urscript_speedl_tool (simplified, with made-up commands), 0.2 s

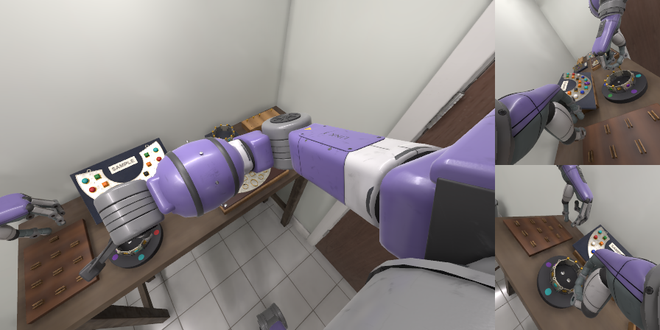R -245 451 153, 6 100 -4, -83 7 55, 0, tips 18 39 106, 19 52 108, 7 43 74, -10 40 66. L -455 433 164, 12 98 16, -60 20 -78, 16, tips 15 -31 124, 24 -61 125, 6 -62 125, -10 -40 66. Base. Head -34 52. Camera 507, 0 79 62, 100 0 0

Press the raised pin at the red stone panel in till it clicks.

right: speedl(in_tool([0.000, 0.001, 0.015, 0.00, 0.00, 0.00]), a=5)
right: rq_move(255)
right: set_thumb([0.000, 0.002, -0.002])
right: set_index([0.000, 0.000, 0.000])
right: set_middle([0.000, 0.000, 0.000])
right: set_ring([0.000, 0.000, 0.000])
left: speedl(in_tool([0.000, 0.000, 0.000, 0.00, 0.00, 0.00]), a=5)
left: rq_move(213)
left: set_thumb([0.000, 0.000, 0.000])
left: set_index([0.000, 0.000, 0.000])
left: set_middle([0.000, 0.000, 0.000])
left: set_ring([0.000, 0.000, 0.000])
set_base([0.000, 0.000, 0.00])
set_head([0.00, 0.00])
